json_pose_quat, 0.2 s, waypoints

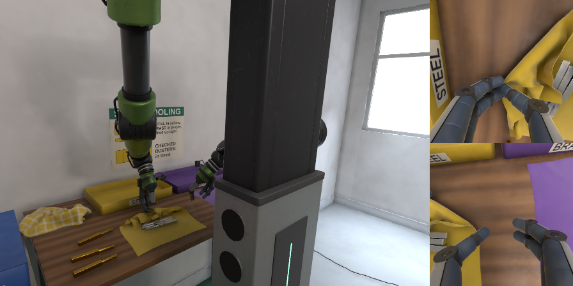R 353 -166 907, 42 0 -91, 0 -100 0, 37, tips 0 -27 145, 12 26 147, -12 26 147. L 445 14 866, 0 0 -100, -100 0 0, 0, tips 0 3 145, 12 -5 147, -12 -1 146. Base. Camera -428 457 1344, 73 -66 -21, -66 -75 4
{"right": {"position": [0.353, -0.166, 0.907], "rotation": [0.000, -0.976, -0.001, -0.217], "gripper": 0.037, "thumb": [0.000, -0.027, 0.145], "index": [0.012, 0.026, 0.147], "middle": [-0.012, 0.026, 0.147]}, "left": {"position": [0.445, 0.014, 0.866], "rotation": [0.001, -0.708, 0.706, 0.000], "gripper": 0.000, "thumb": [0.000, 0.003, 0.145], "index": [0.012, -0.005, 0.147], "middle": [-0.012, -0.001, 0.146]}, "base": [0.000, 0.000, 0.000]}

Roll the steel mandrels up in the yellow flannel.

{"right": {"thumb": [0.000, -0.028, 0.145], "index": [0.012, 0.026, 0.146], "middle": [-0.012, 0.027, 0.147]}, "left": {"position": [0.446, 0.015, 0.866], "rotation": [0.002, -0.709, 0.706, -0.001], "gripper": 0.016, "thumb": [0.000, 0.019, 0.146], "index": [0.012, -0.019, 0.147], "middle": [-0.012, -0.019, 0.147]}}
